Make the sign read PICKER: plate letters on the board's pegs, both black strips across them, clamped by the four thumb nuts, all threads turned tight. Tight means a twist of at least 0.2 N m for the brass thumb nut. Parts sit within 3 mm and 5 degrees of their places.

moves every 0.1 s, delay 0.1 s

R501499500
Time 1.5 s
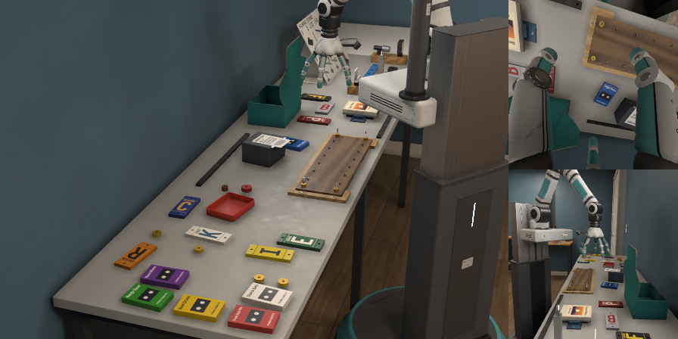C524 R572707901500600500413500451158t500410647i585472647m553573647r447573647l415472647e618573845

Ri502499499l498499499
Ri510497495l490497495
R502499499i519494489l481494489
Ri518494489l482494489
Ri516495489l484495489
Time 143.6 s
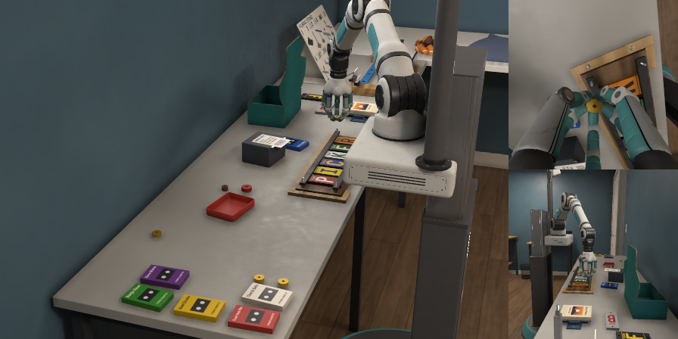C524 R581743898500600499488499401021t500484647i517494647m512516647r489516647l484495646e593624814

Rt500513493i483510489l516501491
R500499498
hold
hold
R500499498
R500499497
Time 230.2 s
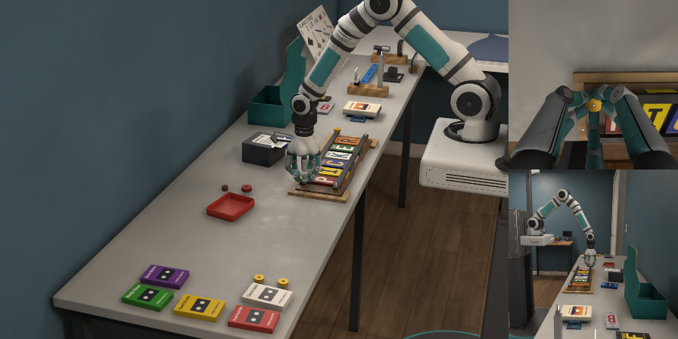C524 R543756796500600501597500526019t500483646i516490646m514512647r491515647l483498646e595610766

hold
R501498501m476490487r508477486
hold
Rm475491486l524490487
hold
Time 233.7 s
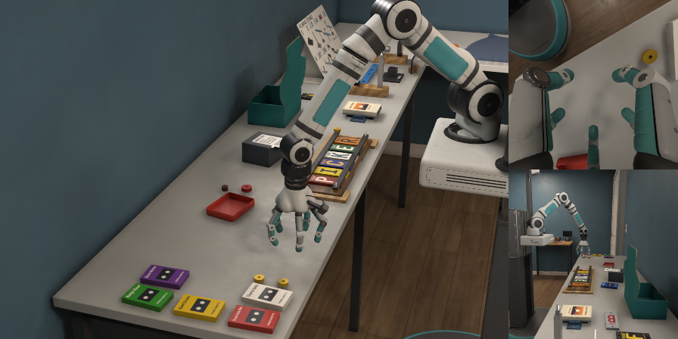C524 R524750689500600500400500508100t500442646i555482646m534547647r466547647l445482647e588613711

R454499469500465501500
R457501471500466500500
R462504474500469500500
R472508481499477501500
R483510489499486501500
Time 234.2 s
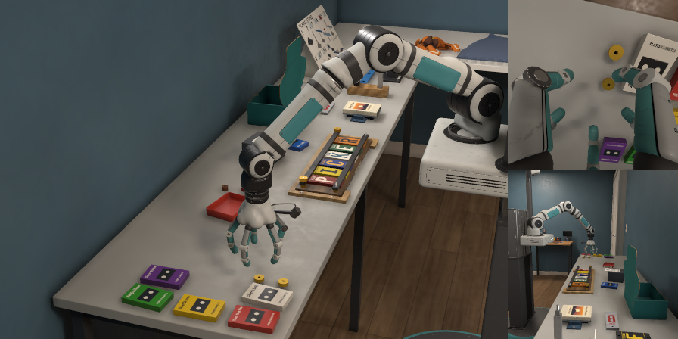C524 R501752673501600501414501448100t500442646i555482646m534547647r466547647l445482647e578631704

R493507496500493501500
hold
hold
hold
R503506501
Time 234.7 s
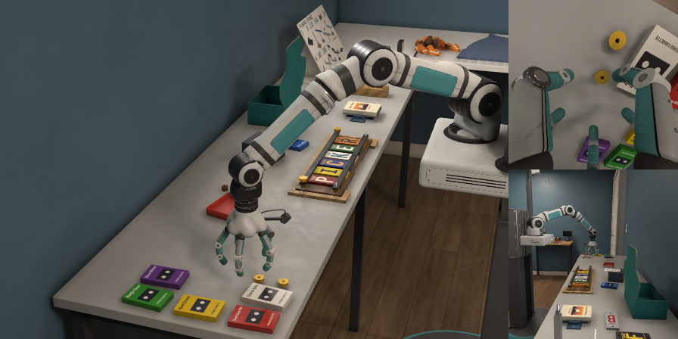C524 R498754671500600500420500440100t500442646i555482646m534547647r466547647l445482647e577635703

R504514502
R504519503499500500500
R503518502t500502500i498501500m499499500r501498500l502500500
R502514501t500505500i495502500m497496500r503496500l505502500
R501508501t500509500i492503500m495493500r505493500l508503500
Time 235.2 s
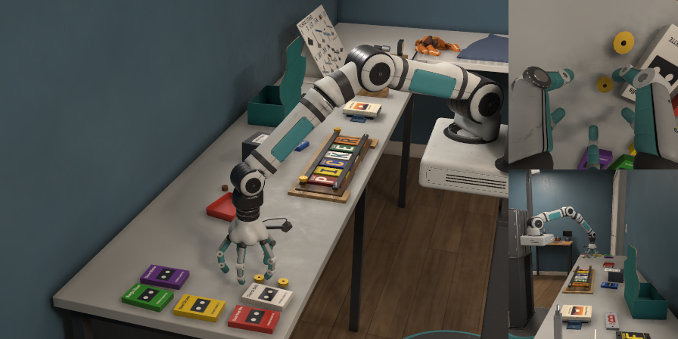C524 R499763672500600500420500440098t500443646i554482646m534546647r467546647l446482647e575639703

R501504501t500511500i490503500m493491500r506491500l510503500
Rt500511500i489503500m493491500r507490500l511503500
Rt500511500i489504500m493490500r507490500l511504500
Ri492503500m495493500r505494500l508503500
Rt500504500i494502499m496495499r503495499l506502499
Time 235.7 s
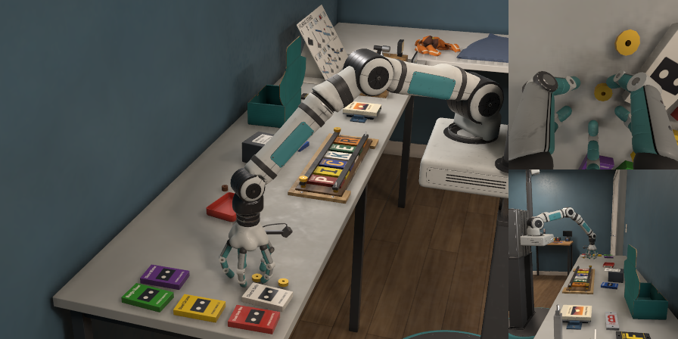C524 R499765672500600500420500440067t500459646i540487647m525534647r476534647l460487647e574640703

Rt500509498i488504497m492489496r507490497l512504497
Rt500513496i482506494m488484493r511484494l518506494
Rt500513496i483505494m489485494r511485494l517505494
Rt500509497i488504496l512504496
Rt500492504i511496505m508510506r493510505l489496505
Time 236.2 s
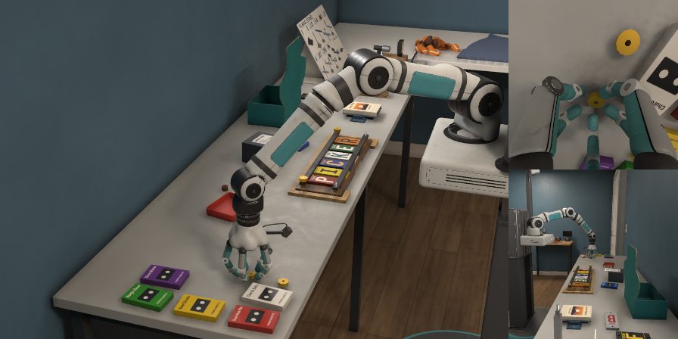C524 R499765672500600500420500440030t500474643i522493641m512517641r487518641l479493641e575640703

Rm509513506
hold
hold
Rt500499500
Rm501501500
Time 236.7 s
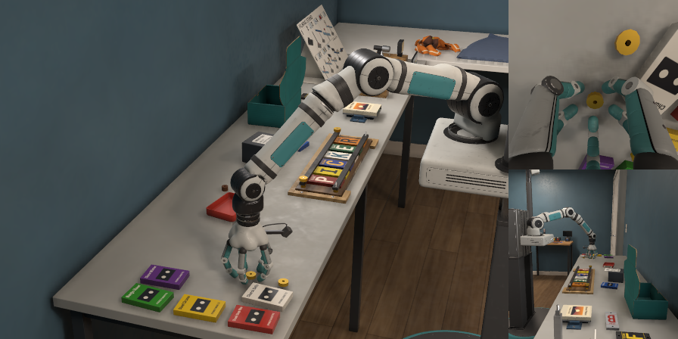C524 R498765672500600500420500440055t500464647i534489647m521529646r479529647l466489647e575640703

hold
R501498501
R498495502
R496492504
R500485502
R505479499t500502500i498501500m499499500r501498500l502501500
R508479496t500506500i495502500m497496500r503496500l505502500
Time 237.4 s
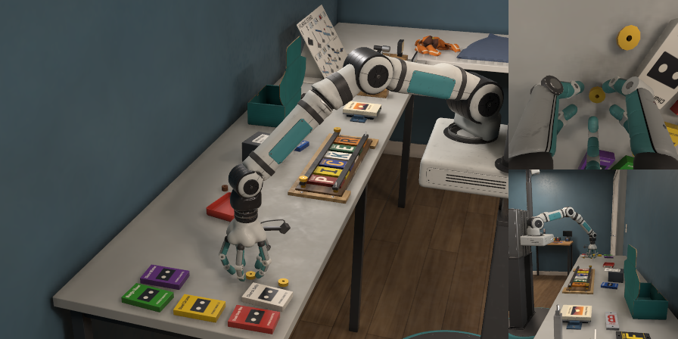C524 R498760673500600499420499441056t500464647i534489647m521529646r479529647l466489647e576636704

R509484495i495502500r503496500
R506491497i495501500m498496500r503496500l504501500
Rt500503499i496501499m499498499r502497499l503501499
Rt500506498i491503497m495493498r505493497l509503497
Rt500501500i499500500m499499500r501500500l501500500
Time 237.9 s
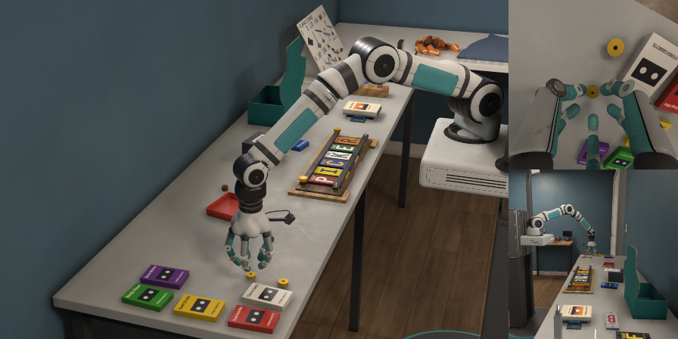C524 R500755671500600500420500441043t500471646i528491646m518525646r483524646l472491646e577633703

R501500500500501500500t500499501i502500501m500500501r499501501
R501506501500504500500t500497501
R501513502501507500500
R501517502501509500500l499500500
R501516501500508501500t500502500i498500500m499499500r501498500l501501500
